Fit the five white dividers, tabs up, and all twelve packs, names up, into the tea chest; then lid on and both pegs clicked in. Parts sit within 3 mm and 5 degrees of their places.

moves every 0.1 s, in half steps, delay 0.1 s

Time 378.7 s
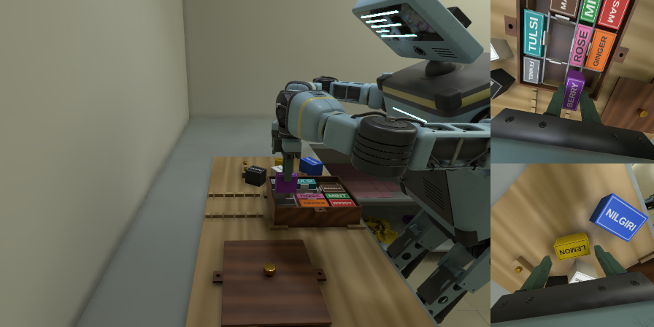C522 R541604525500600499593499463081e587548588 L531594448500600501504501400029e563543379

L500530500
L500536500
L500540500
L500540500
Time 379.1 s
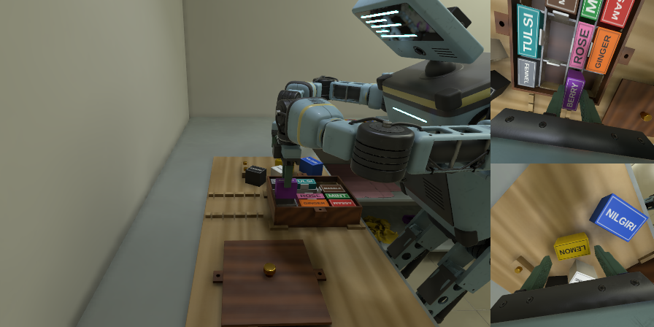C522 R541604525500600499593499463081e587548588 L531600448500600500504500400029e563546379

L500540500e500514500
L500540502
L500532500
L500524500
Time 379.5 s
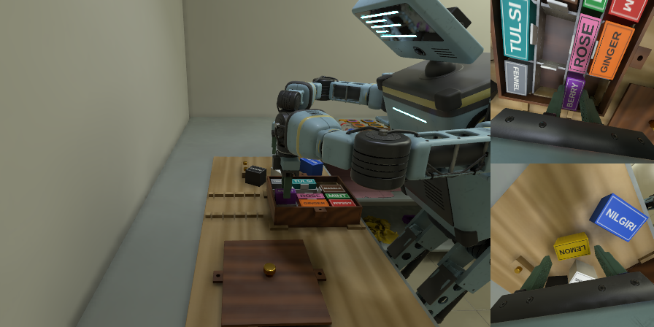C522 R541604525500600499593499463081e587548588 L531609449501600500504500400029e563550379

L500514500
L500506500
hold
hold
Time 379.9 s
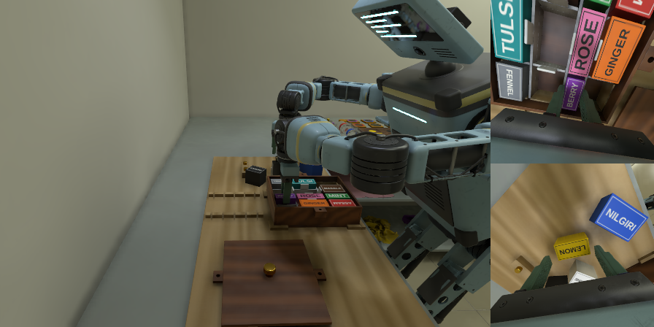C522 R541604525500600499593499463081e587548588 L531612449500600500504499400029e563552379

L500500500500500500506
hold
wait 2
R500502500 L500498500
R500504500 L500492500
